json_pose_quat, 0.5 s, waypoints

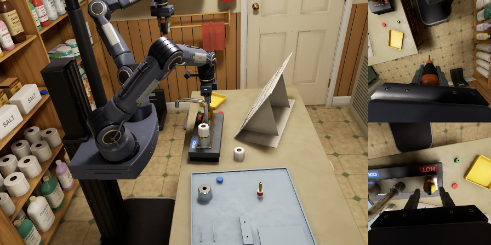R 412 144 135, 0 0 -100, 7 100 0, 50. L 189 491 381, 0 -1 -100, -94 34 -1, 29. Base. Camera 488 -1055 867, -13 81 -57, 99 10 -10
{"right": {"position": [0.412, 0.144, 0.135], "rotation": [0.002, 0.035, 0.999, 0.001], "gripper": 0.050}, "left": {"position": [0.189, 0.491, 0.381], "rotation": [0.001, 0.576, -0.818, 0.004], "gripper": 0.029}, "base": [0.000, 0.000, 0.000]}

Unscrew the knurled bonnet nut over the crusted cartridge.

{"right": {"position": [0.412, 0.144, 0.104], "rotation": [0.000, 0.031, 1.000, 0.000], "gripper": 0.048}, "left": {"position": [0.189, 0.490, 0.381], "rotation": [0.001, 0.579, -0.816, 0.000], "gripper": 0.000}}
